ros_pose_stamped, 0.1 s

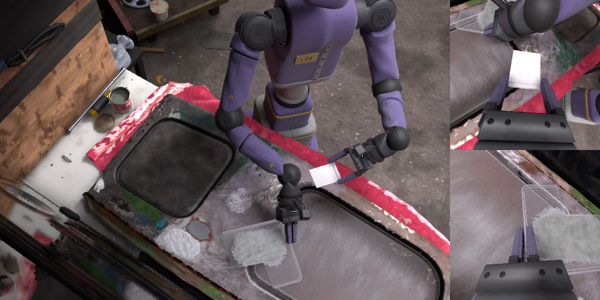R 515 -159 81, 81 -12 -57, 5 -96 28, 4. L 378 2 164, 7 -80 -60, -100 -9 0, 55. Camera 805 -422 1337, -42 10 -90, 22 98 1
right_pose: {position: {x: 0.5154, y: -0.1587, z: 0.0810}, orientation: {x: 0.883, y: 0.087, z: 0.447, w: 0.112}}
right_gripper: {position: 0.0037}
left_pose: {position: {x: 0.3776, y: 0.0017, z: 0.1637}, orientation: {x: 0.660, y: -0.604, z: 0.330, w: 0.302}}
left_gripper: {position: 0.0550}

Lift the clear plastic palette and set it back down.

right_pose: {position: {x: 0.4941, y: -0.1503, z: 0.0920}, orientation: {x: 0.875, y: 0.150, z: 0.454, w: 0.073}}
right_gripper: {position: 0.0004}
left_pose: {position: {x: 0.3776, y: 0.0016, z: 0.1637}, orientation: {x: 0.660, y: -0.604, z: 0.330, w: 0.301}}
left_gripper: {position: 0.0460}
